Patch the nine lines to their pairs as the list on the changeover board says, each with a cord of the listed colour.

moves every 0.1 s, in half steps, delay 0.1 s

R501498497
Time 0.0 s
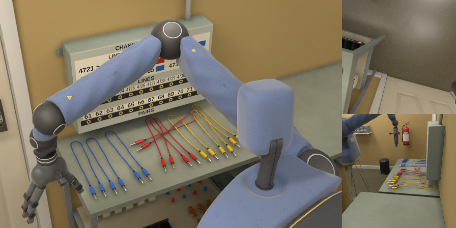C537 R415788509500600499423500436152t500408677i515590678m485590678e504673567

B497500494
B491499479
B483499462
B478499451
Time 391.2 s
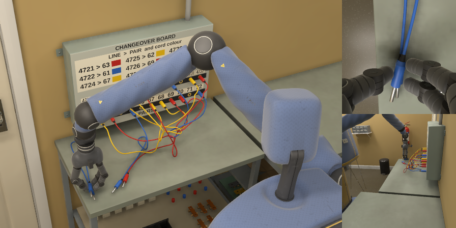C537 R433821561500600500591500541015t500481677i515519678m485518678e532681566

R498508501484496493500t500499500m500501500
R496506501487496494500
Rt500505500i500496500m500496500
R501496497
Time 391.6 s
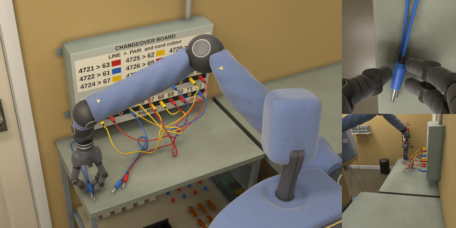C537 R433822561503600492590500543016t500480677i515519678m485519678e531684567

Rt500506500i500496500m500495500
Rt500502499i500499500m500499500
Rt500507497i500495498m500495498
Rt500513494i500490496m500491496
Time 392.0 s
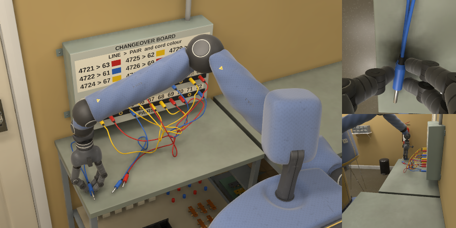C537 R433822561503600492590500543011t500483677i515517679m485516679e531684567

Rt500517492i500487494m500488494
Rm500488495
R501496497500502500500i500487495
R501482497502506499500
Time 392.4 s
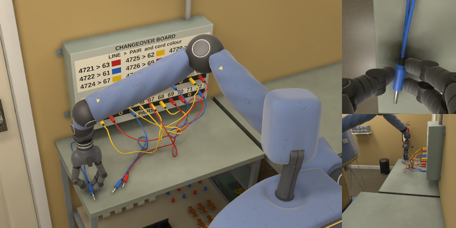C537 R433822561503600492590500543009t500485676i515516677m485515677e531684567

R499466503502510499500
R496444521503520501500
R492432544503534501500
R489438569502548499500
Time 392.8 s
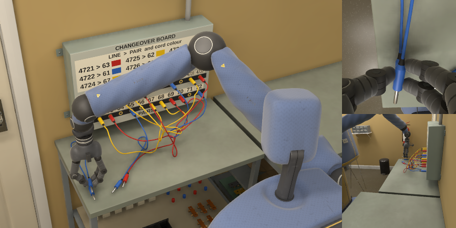C537 R432813565502600493595500532009t500485676i515516677m485515677e534680567

R486450583500560500500
R489464571500568500500
R495472552502570499500
R499474535503572501500
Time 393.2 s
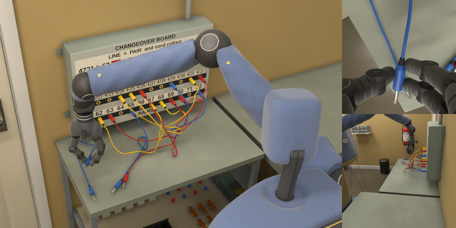C537 R430804581499600492599500484009t500485676i515516677m485515677e538683572

R500476528503572501500
R500478528500572500500
R498478529500572500500
R500480526502572499500
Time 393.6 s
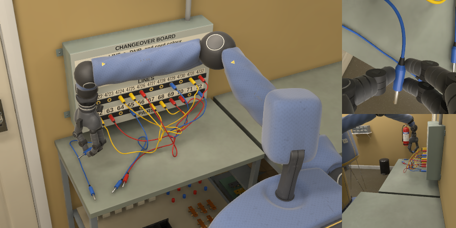C537 R430798589495600494575500434009t500485676i515516677m485515677e542688578

R501482525502572499500e504516509
R503482525500572500500e503498501
R504484520500572500500e502496499
R503486518502572499500e502500499
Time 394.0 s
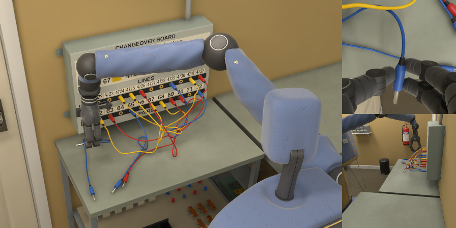C537 R431795595493600497529499404009t500485676i515516677m485515677e544688579

R506492519502572499500e499500498
R506494519502572499500e497504499
R505494517500572500500e496498495
R506496519500572500500e491502495
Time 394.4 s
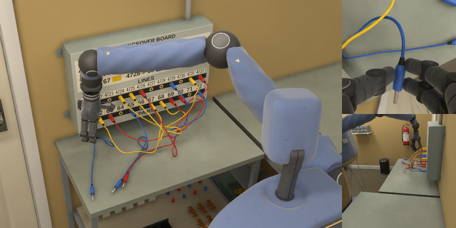C537 R432793600493600502473500404009t500485676i515516677m485515677e545686579

R504496522502572499500e485500489
R500504528502570499500e478512489
R496508534500564500500e476528494
R495512532500550500500e475524491
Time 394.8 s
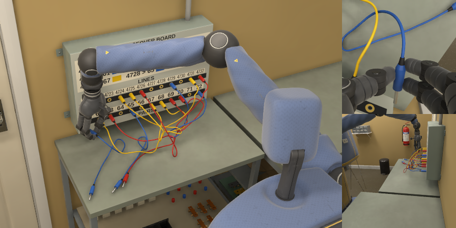C537 R433794606496600505428500431009t500485676i515516677m485515677e542688578

R497510525500532500500e475510486
R497504510500514500500e482502488
R498498501e489506494
R501498497502500499500
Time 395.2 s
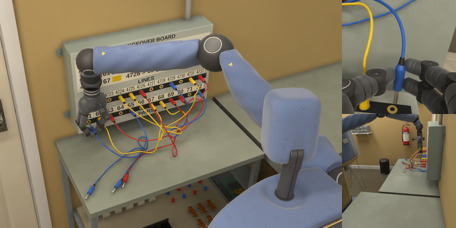C537 R432796611497600505415500448009t500485676i515516677m485515677e540688576

R501498497
hold
R499498498
R498500505501502502500
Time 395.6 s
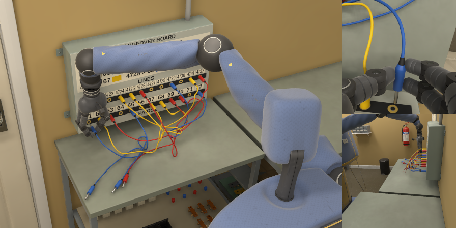C537 R432796611497600505415500448009t500485676i515516677m485515677e540688576

R494502513503502501500
R493500516503502501500
R490498513
R492496512
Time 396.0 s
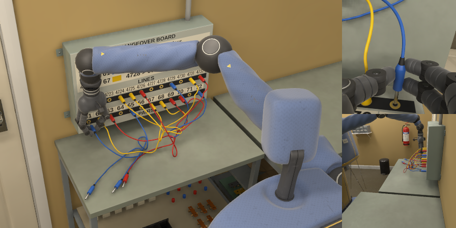C537 R431797615496600506414500449009t500485676i515516678m485515677e538690575

R492496512
R492498512
R494498511
hold
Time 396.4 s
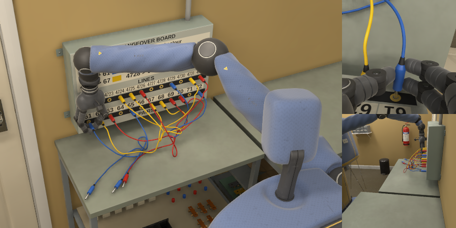C537 R429797618496600506414500449009t500485676i515516678m485515677e536691574

R499498503
hold
hold
R501500497503498501500t500512496i500490497m500491497
R501502493506498504500t500504499i500497499m500497499
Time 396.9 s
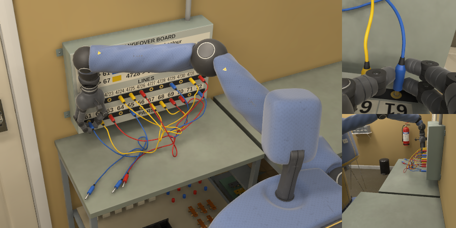C537 R429797618496600507414500448009t500485676i515516678m485515677e536691574

R503500490506496504500t500499500i500501500m500501500
R504502488506496504500t500498500i500502500m500502500
Rt500498500i500503500m500503500
Rt500499499i500502500
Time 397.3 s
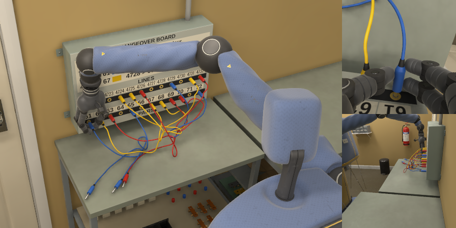C537 R430798617493599511415500447013t500482677i515517678m485517678e540690577

R499496496i500501500m500501500
Rt500505500i500495500m500496500
Rt500501500
Rt500499500m500496500
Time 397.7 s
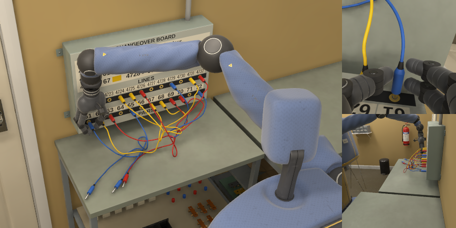C537 R429798617493599511415500447012t500482677i515517678m485517678e540689577

Ri500495500m500501500
Ri500495500m500501500
Ri500495500
Rt500514495i500491496m500490496
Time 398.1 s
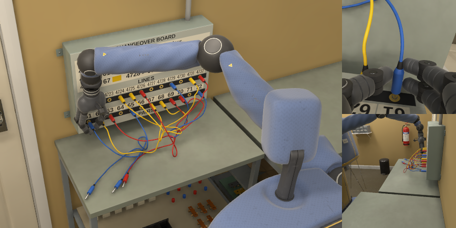C537 R429798617493599511415500447012t500480677i515513679m485517678e540689577

Rt500523490i500485492m500482493
Rt500518492i500488494m500486495
Rt500520491i500485493m500485494
R497496499t500524488i500482491m500482492
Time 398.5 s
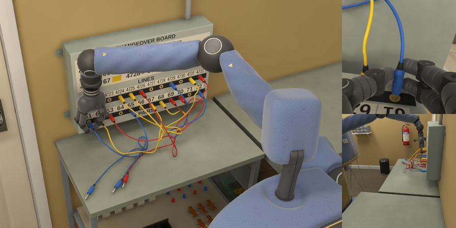C537 R430798617493599511415500447007t500483676i515511677m485514677e540689577

R495496504t500525487i500481490m500480491
R494496511t500527486i500479490m500479491
R491494516t500530483i500476488m500477489
R490494519t500533481i500474486m500474487
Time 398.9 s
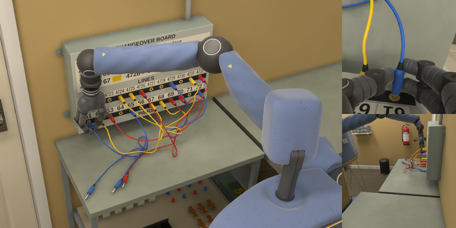C537 R429798618493599511416500446006t500484675i515511677m485513677e539691576

R487494522t500535479i500472485m500472486
R488494520
hold
hold
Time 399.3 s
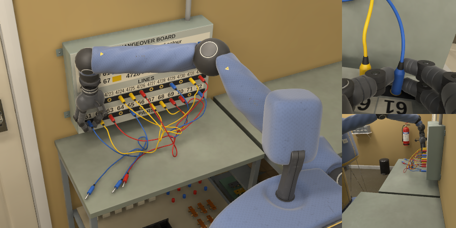C537 R428798620493599510416500446005t500484675i515511677m485513677e537692575

R497494503
R498494501t500526486i500480490m500480491
R500494500t500508496i500497497m500495497
Rt500495501i500508500m500506501
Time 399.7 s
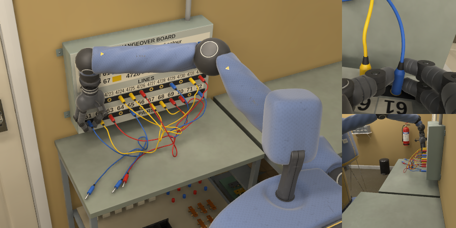C537 R428798620493599511416500446006t500484675i515511677m485513677e538691576

Rt500493502i500510501m500508501
R497494499t500493502i500510502m500508502
Ri500505501m500505501
R500494496t500499500i500501500m500501500
